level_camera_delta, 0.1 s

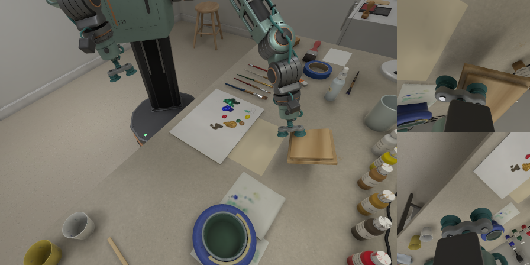R -236 320 482, 18 98 -8, 93 -14 35, 40. L 249 486 374, 22 87 -45, 88 -37 -29, 0. Camera 564, -5 77 63, 100 7 0

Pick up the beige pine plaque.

R500500500 L472496502502511499500
